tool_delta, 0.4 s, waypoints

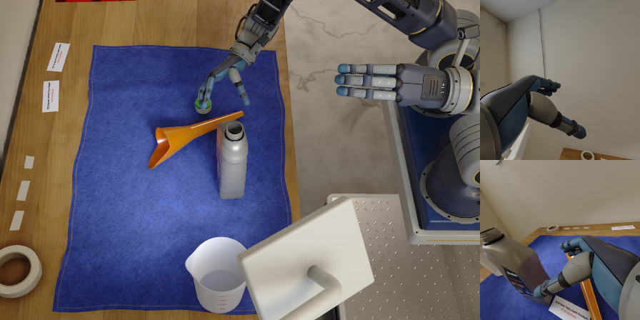R 20 1091 878, 11 43 -90, -99 0 -12, 81, tips 13 -11 103, 18 88 105, 3 89 105, -11 90 102. L 196 619 557, -83 39 39, 55 64 54, 81, tips 13 11 103, 18 -88 105, 4 -90 105, -11 -90 102. Camera 1250, 4 83 55, 100 -5 0

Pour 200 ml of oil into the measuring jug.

R494495542t500500500i500502499m500500500r500501500 Lt500500500i500499500m500499500r500501500
